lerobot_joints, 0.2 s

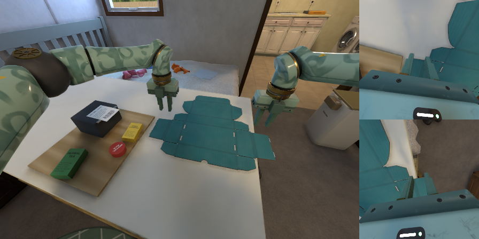R joints 127 22 -122 69 -91 91 -168, 659 -202 44, -1 -1 -100, 0 -100 1, 28. L joints 118 27 -105 69 -108 100 -171, 662 175 49, 0 0 -100, 0 -100 0, 28. Torso joints 171. Base. Head 14 42. Camera 240 -1 390, 71 20 -67, 25 -97 -2
{"right_j1.pos": 127.4, "right_j2.pos": 21.9, "right_j3.pos": -122.0, "right_j4.pos": 68.8, "right_j5.pos": -91.4, "right_j6.pos": 91.3, "right_j7.pos": -168.5, "right_grip.pos": 25, "left_j1.pos": 118.2, "left_j2.pos": 27.1, "left_j3.pos": -104.7, "left_j4.pos": 68.9, "left_j5.pos": -107.7, "left_j6.pos": 100.4, "left_j7.pos": -171.2, "left_grip.pos": 25, "t1.pos": 171.1, "forward.pos": 0.0, "left.pos": 0.0, "turn_left.pos": 0.0, "pan.pos": 14.3, "tilt.pos": 41.9}

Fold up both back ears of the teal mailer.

{"right_j1.pos": 127.0, "right_j2.pos": 24.6, "right_j3.pos": -121.6, "right_j4.pos": 74.6, "right_j5.pos": -94.3, "right_j6.pos": 85.1, "right_j7.pos": -161.9, "right_grip.pos": 25, "left_j1.pos": 117.0, "left_j2.pos": 29.7, "left_j3.pos": -103.8, "left_j4.pos": 74.7, "left_j5.pos": -110.5, "left_j6.pos": 95.3, "left_j7.pos": -164.6, "left_grip.pos": 25, "t1.pos": 171.1, "forward.pos": 0.0, "left.pos": 0.2, "turn_left.pos": 0.0, "pan.pos": 14.3, "tilt.pos": 41.9}
